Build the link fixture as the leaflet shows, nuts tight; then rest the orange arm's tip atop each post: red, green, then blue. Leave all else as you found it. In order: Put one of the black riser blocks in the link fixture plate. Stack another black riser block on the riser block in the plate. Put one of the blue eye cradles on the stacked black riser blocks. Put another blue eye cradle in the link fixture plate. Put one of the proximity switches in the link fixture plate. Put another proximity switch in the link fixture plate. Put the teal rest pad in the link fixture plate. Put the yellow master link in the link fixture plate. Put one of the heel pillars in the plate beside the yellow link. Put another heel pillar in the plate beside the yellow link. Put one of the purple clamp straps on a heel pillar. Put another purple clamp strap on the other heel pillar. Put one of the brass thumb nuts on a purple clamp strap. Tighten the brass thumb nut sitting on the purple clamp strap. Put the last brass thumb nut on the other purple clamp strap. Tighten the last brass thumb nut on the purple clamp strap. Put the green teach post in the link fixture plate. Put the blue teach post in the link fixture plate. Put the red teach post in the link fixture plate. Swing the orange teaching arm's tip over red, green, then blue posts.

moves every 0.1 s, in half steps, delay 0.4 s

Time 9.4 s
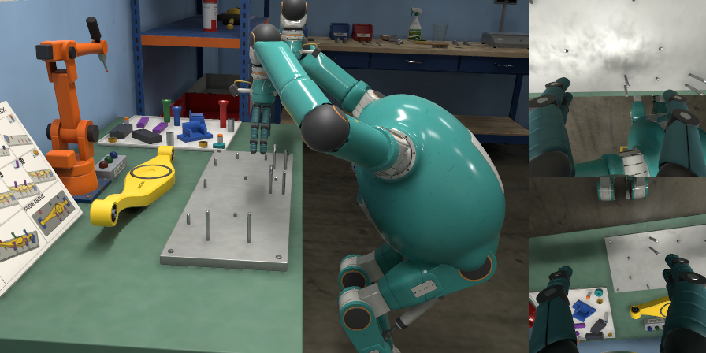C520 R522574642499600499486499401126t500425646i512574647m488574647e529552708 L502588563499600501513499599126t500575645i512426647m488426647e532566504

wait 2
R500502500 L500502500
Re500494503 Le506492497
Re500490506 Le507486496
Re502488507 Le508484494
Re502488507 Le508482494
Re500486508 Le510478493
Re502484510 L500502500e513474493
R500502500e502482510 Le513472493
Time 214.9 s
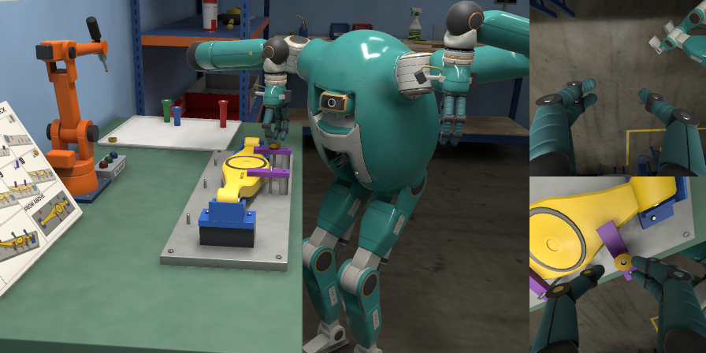C520 R511600613502600498531501595037t500473646i512526646m488527647e455555664 L600572528499600500515500599060t500539645i512462647m488462647e666533560

R500500506500428500500
R499500504501444501500e500496500
R500500503501464501500
R501500501500484500500
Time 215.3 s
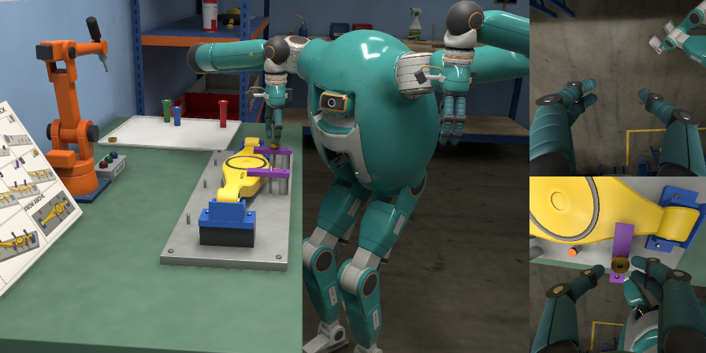C520 R511601614501600500477500597037t500473646i512526646m488527647e455556663 L600572528499600500515500599060t500539645i512462647m488462647e666533560

hold
hold
R501508499500500500500
R503516497
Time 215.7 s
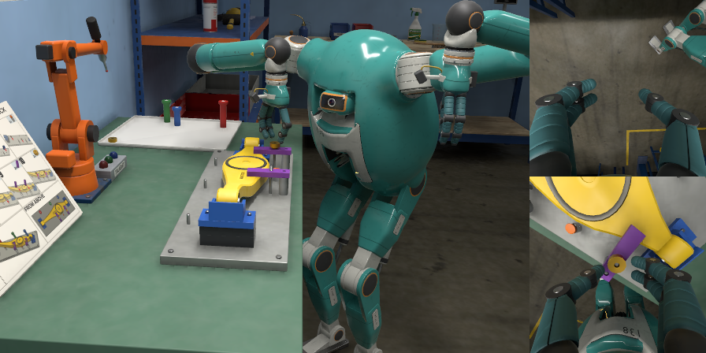C520 R511600615500600501439500579037t500473646i512526646m488527647e455556663 L600572528499600500515500599060t500539645i512462647m488462647e666532560

R501518499
R500514500
R500510500
R500506500
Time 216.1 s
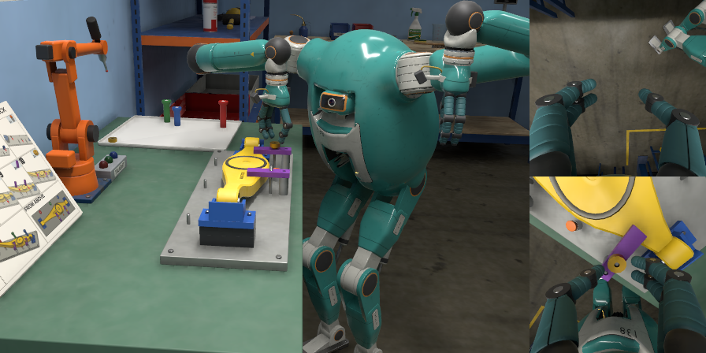C520 R511601615500600501437500578037t500473646i512526646m488527647e455556663 L600572528499600500515500599060t500539645i512462647m488462647e666532560

R500504500
hold
hold
hold
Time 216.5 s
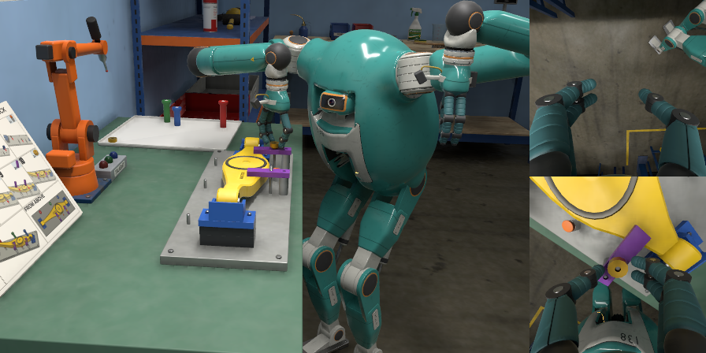C520 R511604615500600501437500578037t500473646i512526646m488527647e455558663 L600572528499600500515500599060t500539645i512462647m488462647e666532560

R500500500500506500500t500509500i500493501m500491500
R500500500500518500500t500513500i500489501m500487500
R500500500500550500500t500513500i500488500m500487500
R499500499500584503500t500501499i500494499m500494499
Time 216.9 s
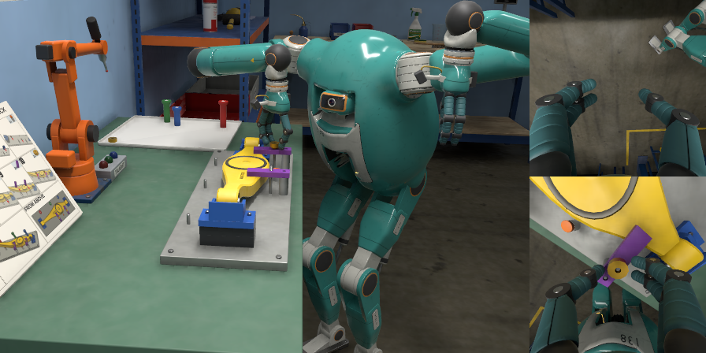C520 R511605615501600501437500578037t500473646i512526646m488527647e455559663 L600572528499600500515500599060t500539645i512462647m488462647e666532560

R497500500500598503500t500507497i500495498m500496498
R497500500501602501500t500518492i500488495m500489495
R497500500501604501500t500527487i500481492m500483492
R499500501500602503500t500529485i500479491m500480491e499488501
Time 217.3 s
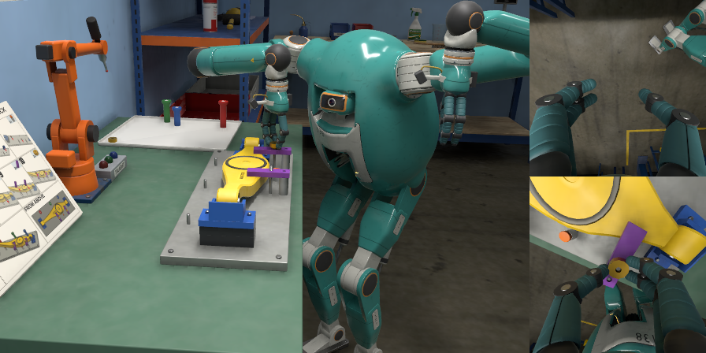C520 R512605615501600500461500592021t500480647i512519648m488517648e455559663 L600572528499600500515500599060t500539645i512462647m488462647e666532560

R499498501500602503500t500528486
R499498501501602501500
R500498503501604501500
R500498503501602501500
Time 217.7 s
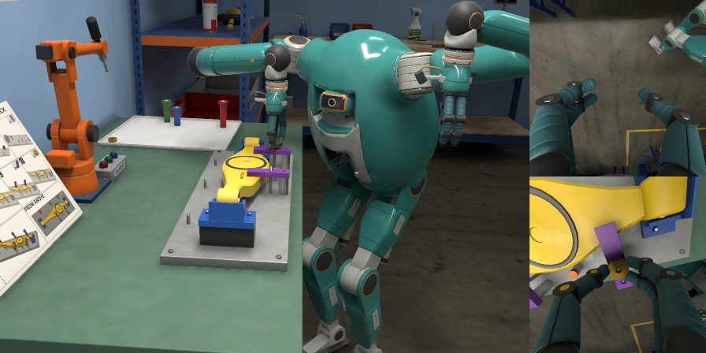C520 R511605615501600501537499593018t500482645i512518647m488516646e455558663 L600572528499600501515500599060t500539645i512462647m488462647e666532560

R500498503500602500500
R500498503499602501500
R501498504500602503500e499488501
R501498504501602501500
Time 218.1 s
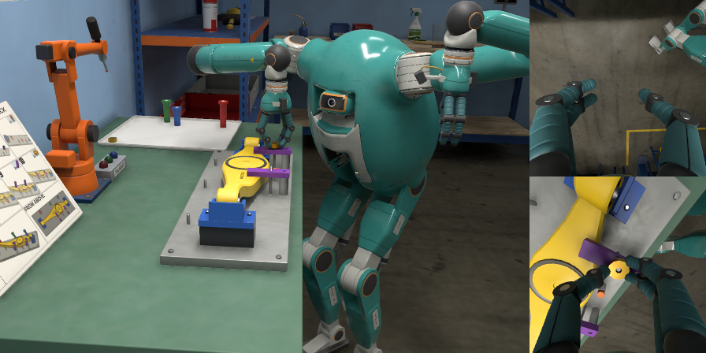C520 R511605615500600501592499540018t500482645i512518647m488516646e455557663 L600572528499600500515500599060t500539645i512462647m488462647e666533560

R503498503501602501500
R503498503501602501500
R503498503501602501500
R501498501501604501500
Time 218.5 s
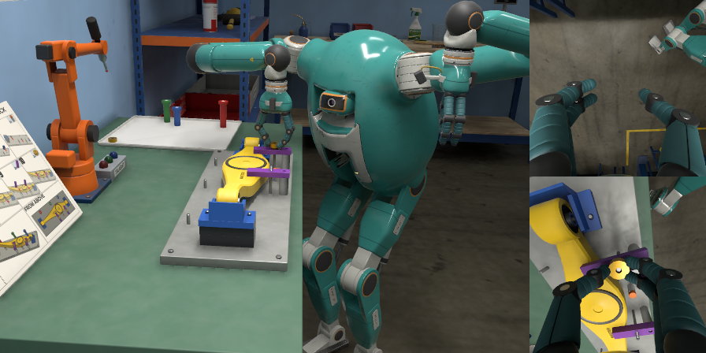C520 R511605615500600500594500465018t500482645i512518646m488516646e455555664 L600572528499600500515500599060t500539645i512462647m488462647e666533560

R501498501501602501500e500486500
R503498500501602501500
R503498500500602503500
R503498500500602503500
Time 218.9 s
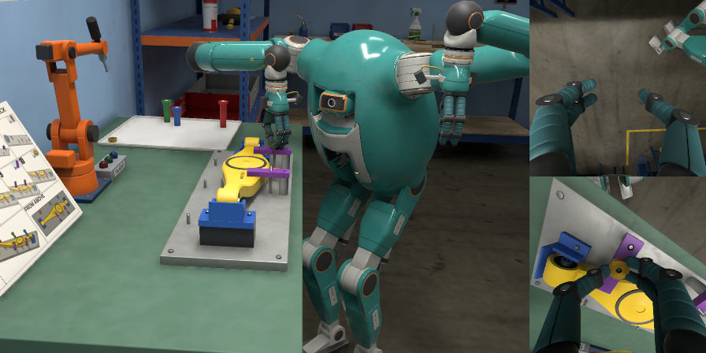C520 R511605615500600501542500409018t500482645i512518646m488516646e455554664 L600572528499600500515500599060t500539645i512462647m488462647e666533560

R503498500500604500500
R501498499500602500500
R501498499501602501500
R501498499501604501500
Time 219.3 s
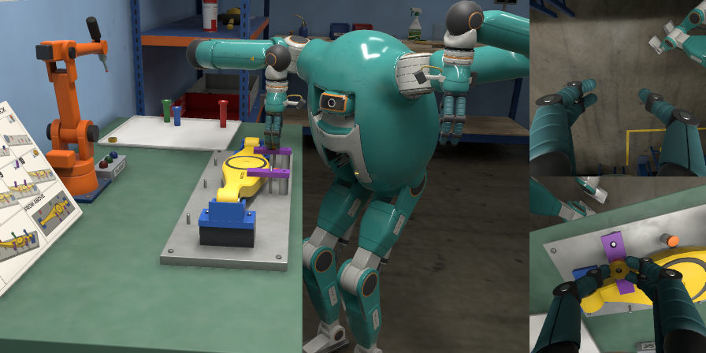C520 R511605615500600500466500406018t500482645i512518646m488516646e455552664 L600572528499600500515500599060t500539645i512462647m488462647e666533560

R500498500501604501500e501484501
R500498500501596501500
R500500500500562500500
hold
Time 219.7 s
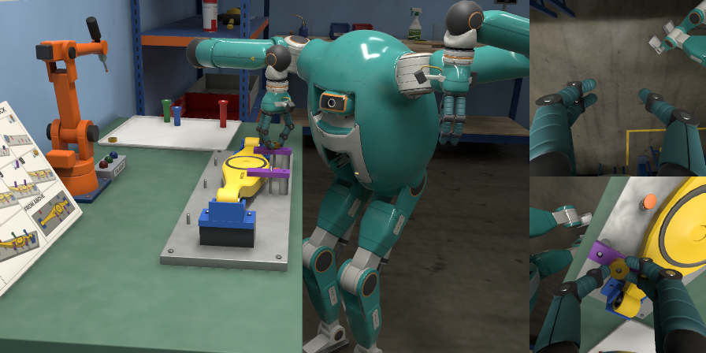C520 R512605615500600500410500456018t500482645i512518646m488516646e455551664 L600572528499600500515500599060t500539645i512462647m488462647e666533560

Ri500477491m500484494
hold
Rt500520491i500482494m500489496
R498498493t500507497i500494498m500496498
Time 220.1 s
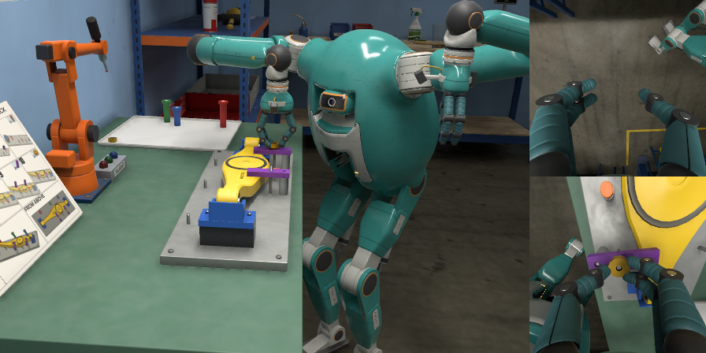C520 R512605616501600501400501510017t500482645i512519647m488513645e455549664 L600572529499600500515500599060t500539645i512462647m488462647e666532560

Rt500499500i500501500m500501500
R498496493t500498500i500502500m500502500
R497492494t500497500i500503500m500503500
R496480496t500497500i500504500m500503500
R489466503t500492500i500507500m500510500
R467460523i500505500m500510500
R440464545m500508500
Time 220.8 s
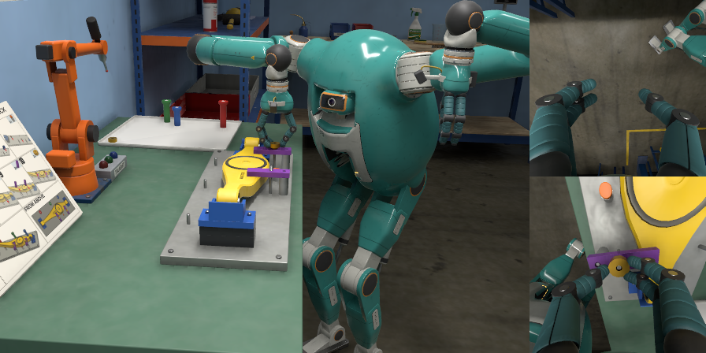C520 R512605616501600501401501511022t500480646i512521647m488516646e455549664 L600572528499600500515500599060t500539645i512462647m488462647e666532560

R415480565
R400500576
R394510581
R394514581
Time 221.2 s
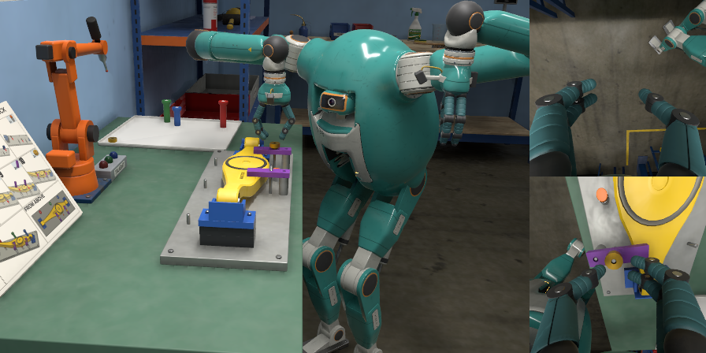C520 R508599617501600500401501511036t500473646i512527647m488524646e453545669 L601572528499600501515500599060t500539645i512462647m488462647e666532560

R397518578t500501500
R405520573
R429516557
R454510536
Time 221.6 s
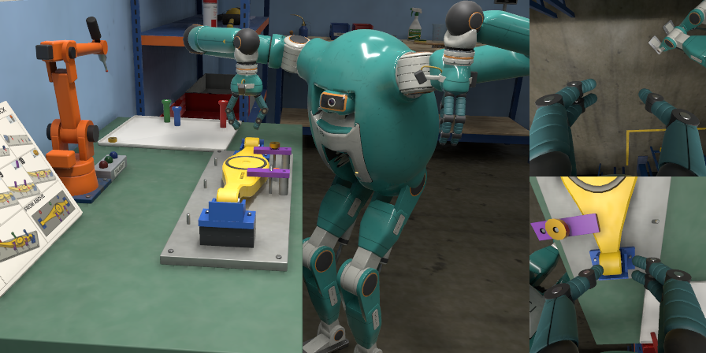C520 R487597633501600500401501511040t500471646i512528647m488527646e448545697 L600572528499600501515500599060t500539645i512462647m488462647e666532560

R479506516
R494502503
hold
R500500500
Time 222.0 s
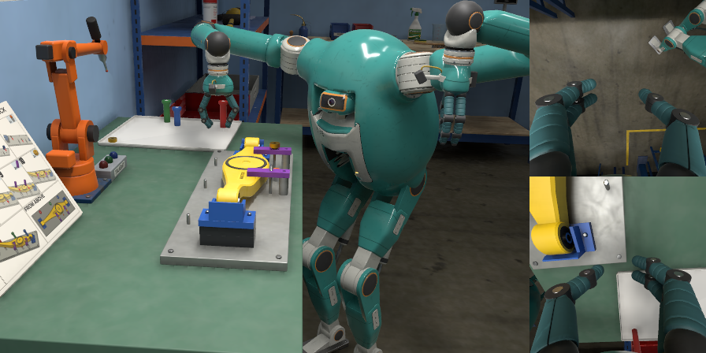C520 R467601649501600500401501511039t500472646i512528647m488528646e453543722 L600572528499600500515500599060t500539645i512462647m488462647e666532560

B501501500
B508505501
B521512502
B534520502
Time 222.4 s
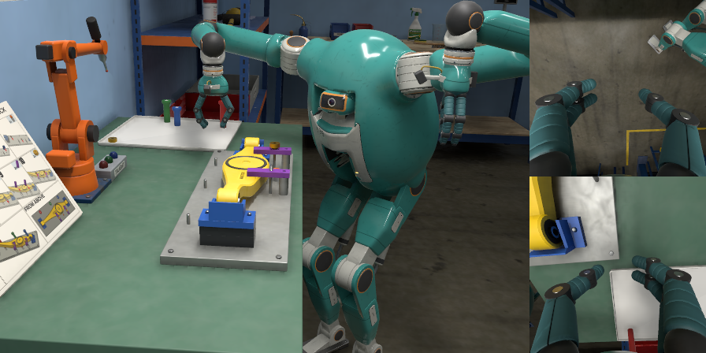C520 R464602651500600500401500511039t500472646i512528647m488528646e453543725 L600572528499600500515500599060t500539645i512462647m488462647e666532560

B542525503
B543526504
B538522503
B527515502
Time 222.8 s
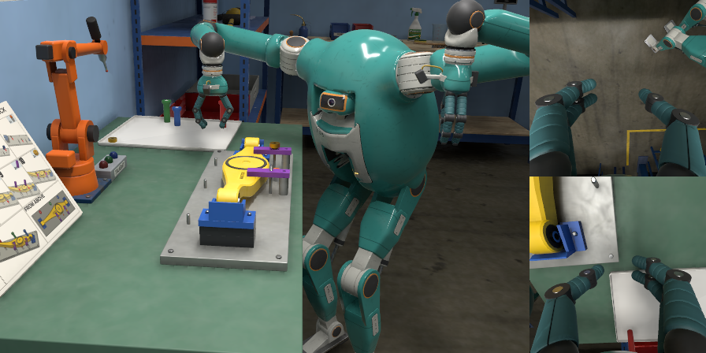C520 R463601648500600500401500510039t500472646i512528647m488528646e452543720 L600572525499600500515500599060t500539645i512462647m488462647e665532556

B512507501
hold
hold
hold
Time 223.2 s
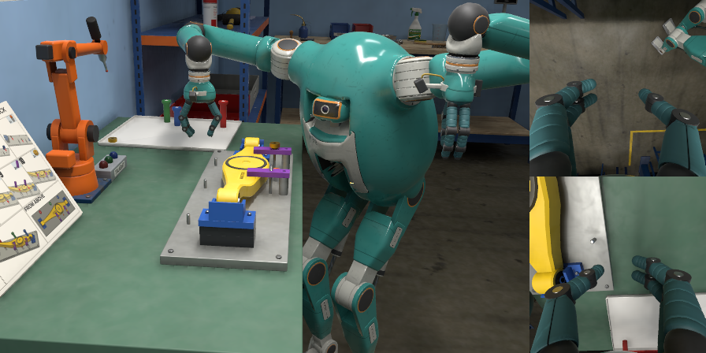C520 R456602625500600501400500509039t500472646i512528647m488528646e444543699 L594573503499600501514499599060t500539645i512462647m488462647e659532537

hold
hold
hold
hold
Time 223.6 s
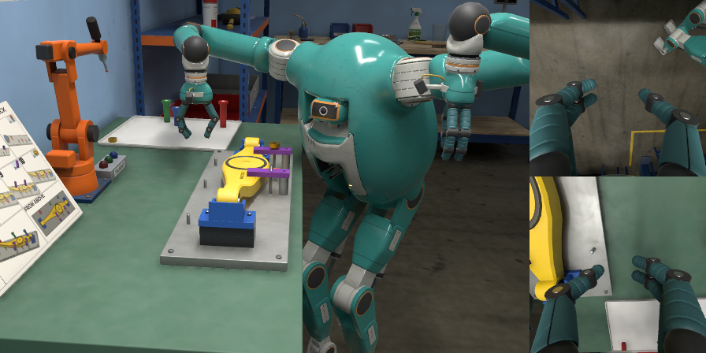C520 R455602622500600500400500509039t500472646i512528647m488528646e443543696 L593572501499600500513500599060t500539645i512462647m488462647e658532533

R490502513
R475502529
R454504556
R438506579
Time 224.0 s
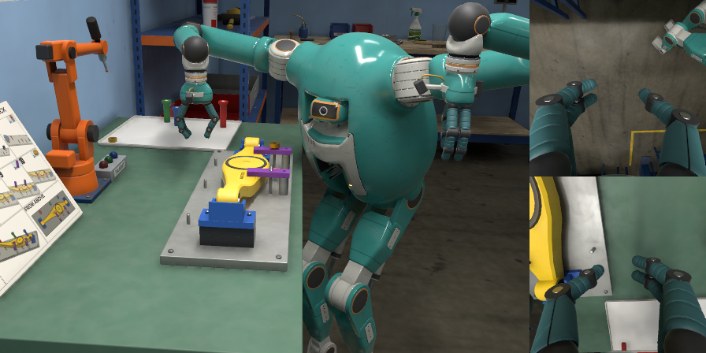C520 R455602622500600500400500509039t500472646i512528647m488528646e443543696 L593572501499600500513500599060t500539645i512462647m488462647e658532534

R426508595
R417508601
R414508604
R416510605500502500500
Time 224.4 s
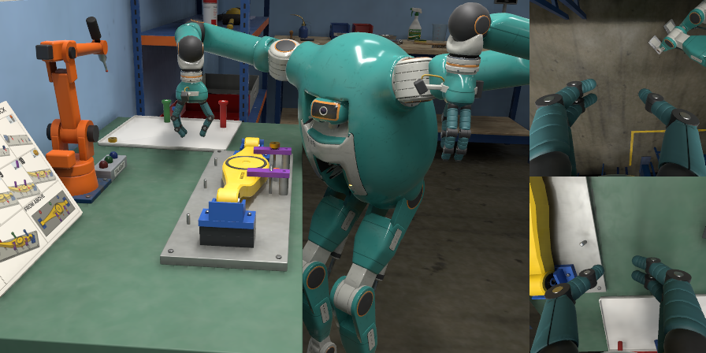C520 R450602629500600500400500509039t500472646i512528647m488528646e447541703 L593572501499600501513500599060t500539645i512462647m488462647e658532534

R417510603
R413508602
R410508599
R404508594
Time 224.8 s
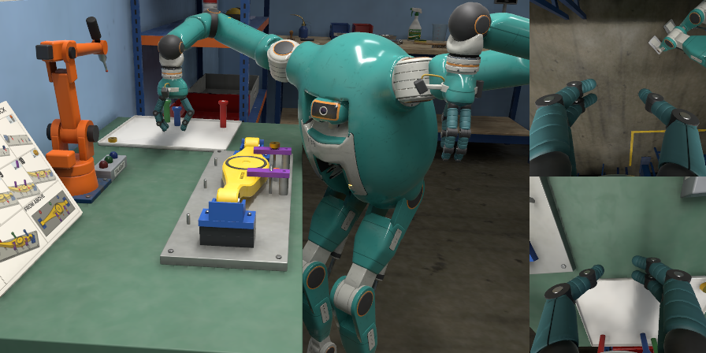C520 R432604651500600500400500509039t500472646i512528647m488528646e459533719 L593572501499600500513500599060t500539645i512462647m488462647e658532534

R394510576
R389510552
R389508523
R398508496e438554435
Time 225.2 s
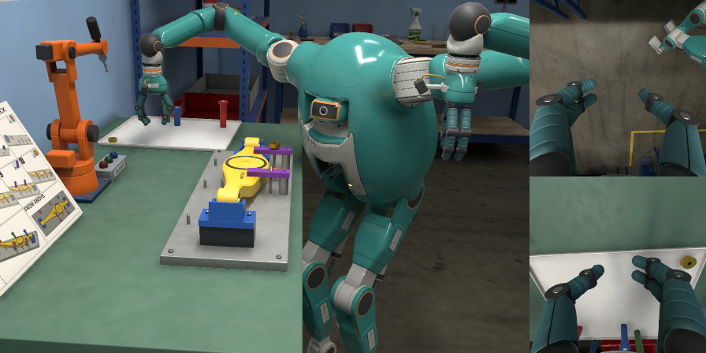C520 R413606673501600500401501510039t500472646i512528647m488528646e465529723 L593572501499600500513500599060t500539645i512462647m488462647e658532534

R426508482e452540440
R456502477500500503500
R483502486
R494500494
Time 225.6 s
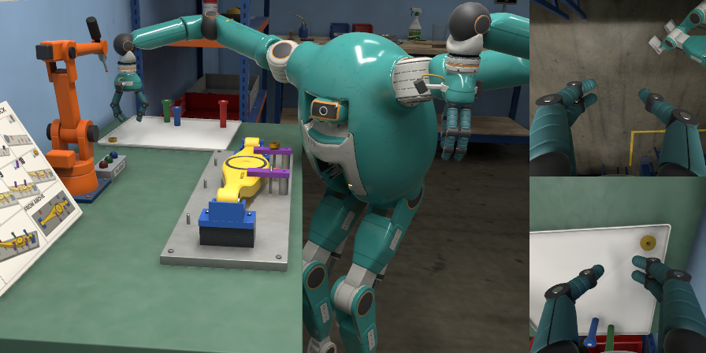C520 R389608686501600500401501511039t500472646i512528647m488528646e456538717 L593572501499600500513500599060t500539645i512462647m488462647e658532534

hold
R500500497
hold
hold
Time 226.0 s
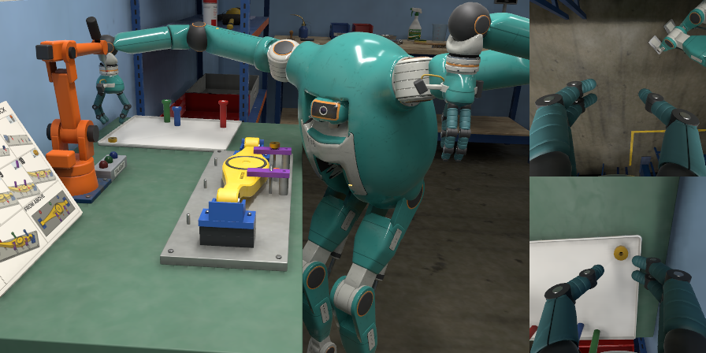C520 R378609683501600500401501511039t500472646i512528647m488528646e448544707 L593572501499600500513500599060t500539645i512462647m488462647e658532534

hold
hold
R499502499
hold
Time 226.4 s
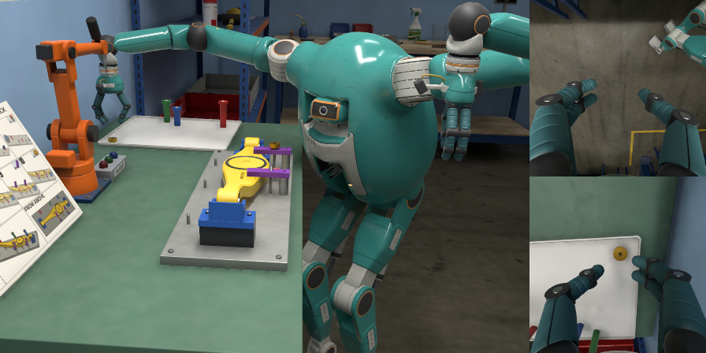C520 R378609683500600500401500511039t500472646i512528647m488528646e448544707 L593572501499600500513500599060t500539645i512462647m488462647e658532534

R500504500
hold
R500504500
R500514500
R499530499
R499552499
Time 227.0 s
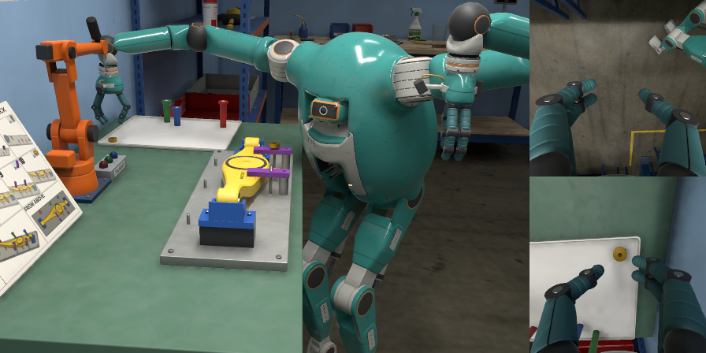C520 R378609683500600500401500511039t500472646i512528647m488528646e448544707 L593572501499600500513500599060t500539645i512462647m488462647e658532534

R499566499
R497554500
R497532500
R500516500
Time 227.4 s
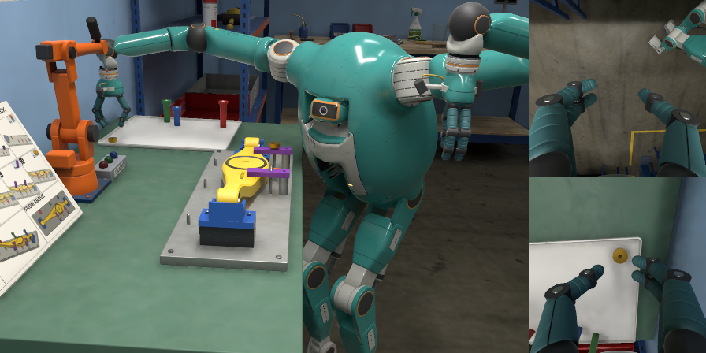C520 R377613683500600500401500511039t500472646i512528647m488528646e448545707 L593572501499600500513500599060t500539645i512462647m488462647e658532534

R501508499
hold
hold
hold
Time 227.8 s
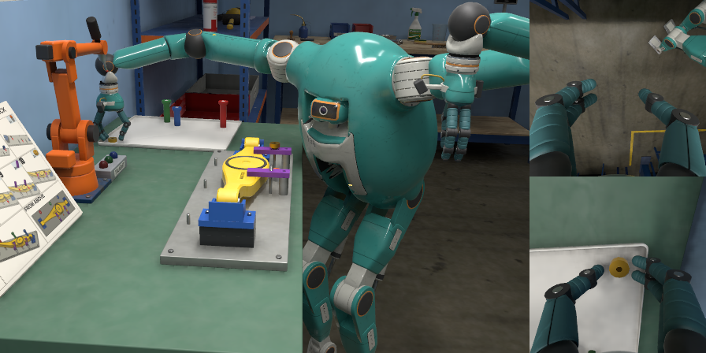C520 R377624682500600500401500511039t500472646i512528647m488528646e446550705 L593572501499600500513500599060t500539645i512462647m488462647e658532534

R499500501t500509500i500490500m500492501
R497502500t500513500i500487500m500489501
Ri500488499m500488500
Rt500504499i500496499m500497499
Rt500508496i500494497m500494497
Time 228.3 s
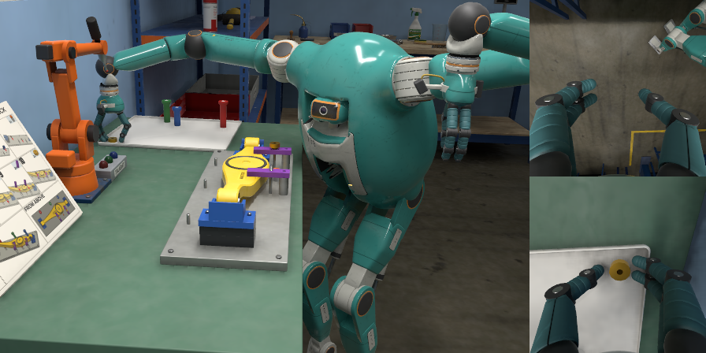C520 R377625682500600500401500511039t500472646i512528647m488528646e446550705 L593572501499600500513500599060t500539645i512462647m488462647e658532534

Rt500514493i500490495m500490495
R501498501t500511495i500492497m500491497
R503486503500496500500t500512496i500491497m500490497
R509474505500490500500
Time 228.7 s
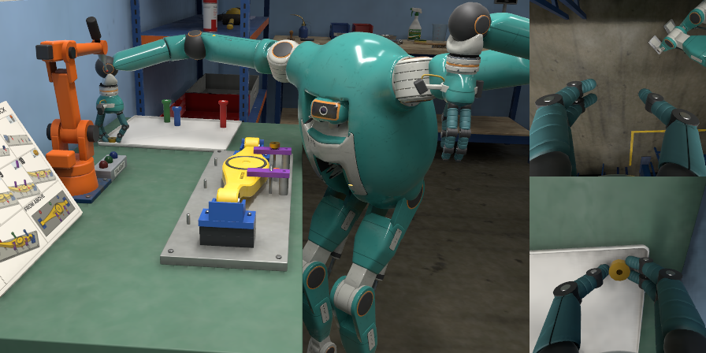C520 R377625682500600500401500511022t500480646i512519647m488520648e446551705 L593572501499600500513500599060t500539645i512462647m488462647e658532534

R529464511500474500500
R551462516500458500500t500512495m500489497
R572470514499438499500t500514495i500489497m500488497
R588482507499424499500t500516493i500488496m500487495
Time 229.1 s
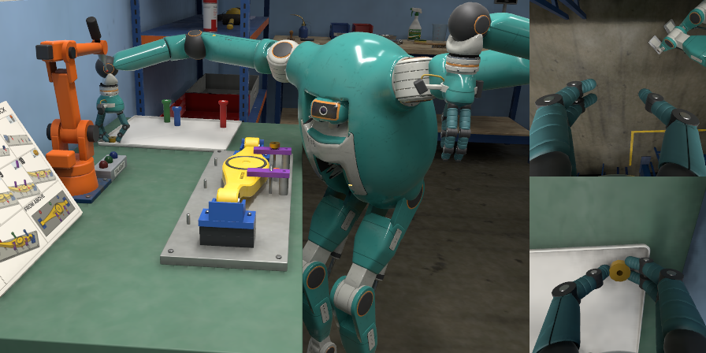C520 R377624683500600500400500510020t500482645i512518646m488520646e447550706 L593572501499600500513500599060t500539645i512462647m488462647e658532534

R592486488499420499500i500487496m500486495
R588488469500420497500
R582488452500418497500
R577488440499418499500
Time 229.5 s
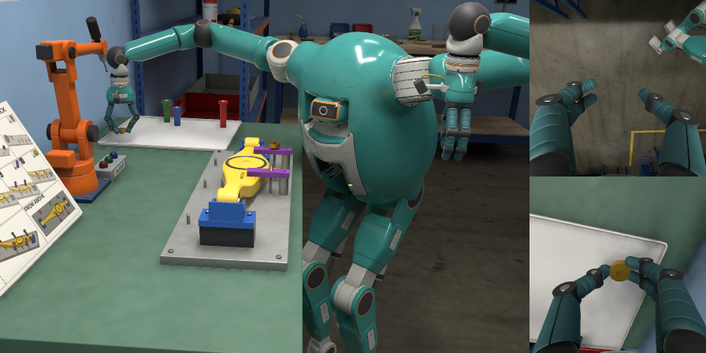C520 R387617685500600500402500478020t500482645i512518646m488520647e454541715 L593572501499600500513500599060t500539645i512462647m488462647e658532534

R572488433499418499500
R568488429500420497500
R564488428500420497500
R565490427499420499500
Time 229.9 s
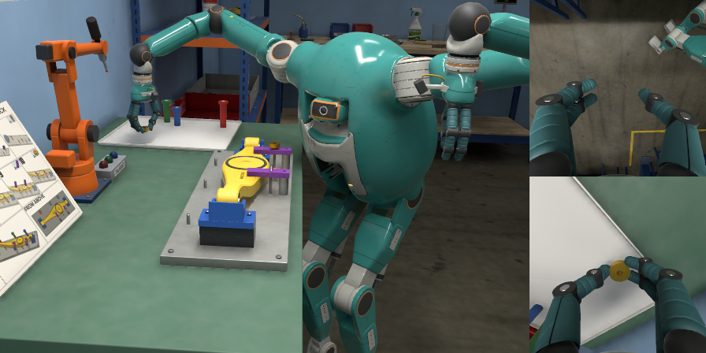C520 R407614679500600500434500425019t500482645i512517646m488520646e463531722 L593572501499600500513500599060t500539645i512462647m488462647e658532534

R565490427499418499500
R565488427500418497500
R565488424500420497500
R565488424499418499500
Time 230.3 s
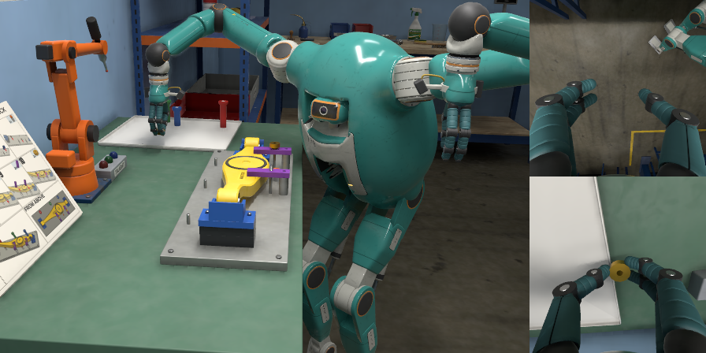C520 R422612664500600500491500400019t500482645i512517646m488520646e463530722 L593572501499600500513500599060t500539645i512462647m488462647e658532533

R565488427499418499500e461526454
R565488427499420499500
R564488425499420499500
R566490425500418497500
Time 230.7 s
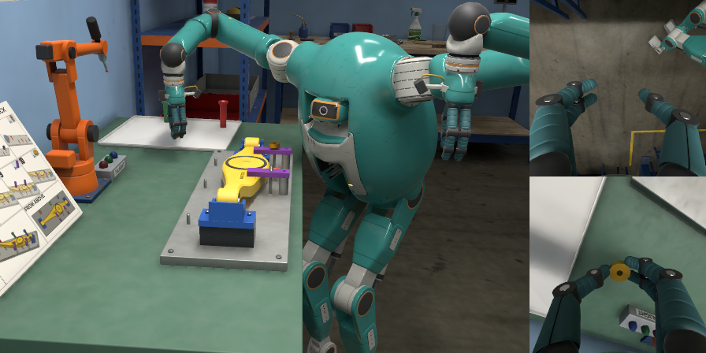C520 R437609647500600500551500414019t500482645i512517646m488520646e457535717 L593572501499600500513500599060t500539645i512462647m488462647e658532533

R565490427500420500500
R566488425499418499500
R565488427499420499500e473524399
R565488427499420499500e481514393
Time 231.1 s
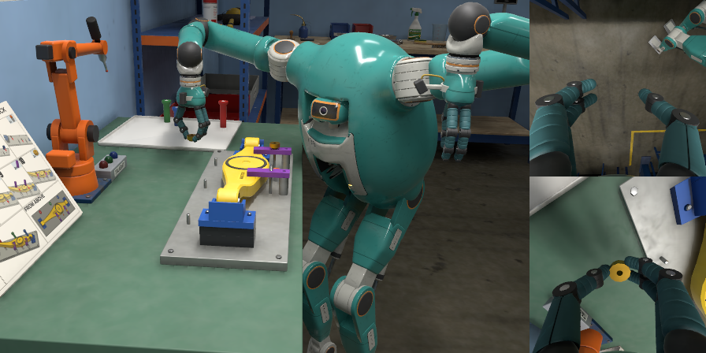C520 R451607631500600500592500460019t500482645i512517646m488520646e448542705 L593572501499600500513500599060t500539645i512462647m488462647e658532533

R565488427499420499500
R566488425499418499500
R566490425500418500500
R565490427500420500500
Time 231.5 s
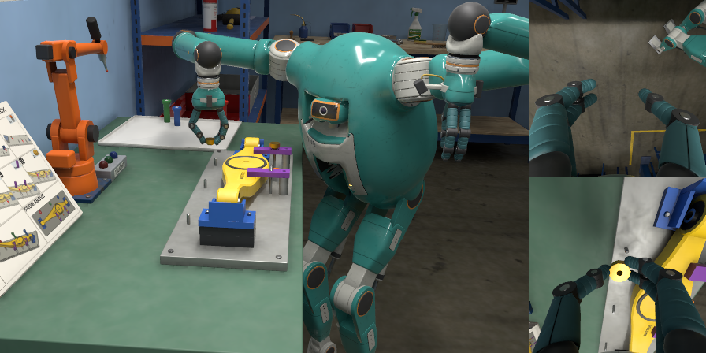C520 R466604614500600500598500522019t500482645i512517646m488520646e439549684 L593572501499600500513500599060t500539645i512462647m488462647e658532533

R565488427499420499500
R565488427499420499500
R566488425499418499500
R565490427499418499500e545492407
